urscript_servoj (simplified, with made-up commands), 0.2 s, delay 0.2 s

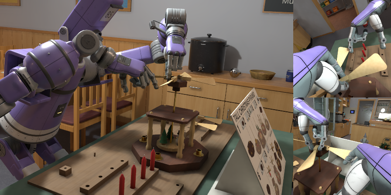R joints 114 66 -48 124 89 -65 56, 487 -129 278, 8 55 -83, 96 20 22, 59, tips 15 -4 124, 15 97 125, 6 43 75, -10 41 66. L joints 139 26 -68 84 102 -81 8, 530 -10 307, -6 -6 -100, -55 84 -1, 2, tips 15 -34 124, 16 -59 126, 7 -44 67, -10 -42 59. Torso joints 318. Base. Camera 913 -962 485, -42 87 -25, 89 45 6
right: servoj([1.9952, 1.1517, -0.8305, 2.1575, 1.5468, -1.1356, 0.9708])
right: rq_move(99)
right: set_thumb([0.015, -0.004, 0.124])
right: set_index([0.015, 0.097, 0.125])
right: set_middle([0.006, 0.043, 0.075])
right: set_ring([-0.010, 0.041, 0.066])
left: servoj([2.4314, 0.4612, -1.1931, 1.4706, 1.7842, -1.4176, 0.1472])
left: rq_move(250)
left: set_thumb([0.015, -0.034, 0.124])
left: set_index([0.016, -0.059, 0.126])
left: set_middle([0.007, -0.044, 0.067])
left: set_ring([-0.010, -0.042, 0.059])
set_torso([0.318])
set_base([0.000, 0.000, 0.0000])

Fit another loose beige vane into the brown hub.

right: rq_move(98)
right: set_thumb([0.016, -0.004, 0.124])
right: set_middle([0.007, 0.043, 0.074])
left: rq_move(234)
left: set_thumb([0.015, -0.029, 0.124])
left: set_index([0.015, -0.064, 0.126])
left: set_ring([-0.010, -0.041, 0.060])
